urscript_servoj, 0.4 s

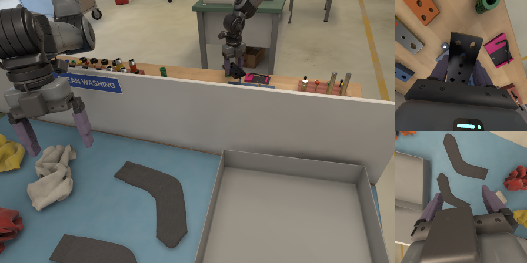R joints 25 -2 -1 91 -6 -102 7, 598 -222 385, 24 0 -97, 0 -100 0, 94. L joints -18 64 -89 110 23 -44 86, -62 300 106, 0 0 -100, -23 97 0, 56. Torso joints 786. Base. Camera 1017 15 727, -75 6 -66, 16 98 -9
servoj([0.4330, -0.0262, -0.0188, 1.5966, -0.1026, -1.7857, 0.1226]) # right
rq_move(0) # right
servoj([-0.3163, 1.1122, -1.5488, 1.9220, 0.4086, -0.7619, 1.5024]) # left
rq_move(103) # left
set_torso([0.786])
set_base([0.000, 0.000, 0.0000])

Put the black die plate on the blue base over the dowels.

servoj([-0.3373, 1.2159, -1.3372, 1.9471, 0.1515, -0.7102, 2.2583]) # left
rq_move(131) # left
set_base([0.000, 0.000, -0.0004])
